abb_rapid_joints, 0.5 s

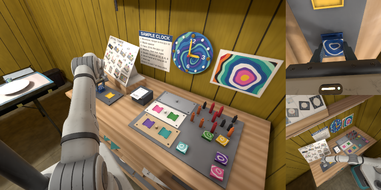R joints -64 68 50 13 53 -46, 362 707 45, -9 23 -97, -97 -23 3, 48. Torso joints 557. Camera 114 -206 660, 46 63 -63, 79 -61 -4
MoveAbsJ [-63.9,68.1,49.7,13.0,53.0,-46.4], vmax, fine, tool0;
g_MoveTo 47.5;
Set_torso [556.9];

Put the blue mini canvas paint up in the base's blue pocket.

MoveAbsJ [-63.8,68.7,49.6,12.7,52.5,-46.4], vmax, fine, tool0;
g_MoveTo 42.2;
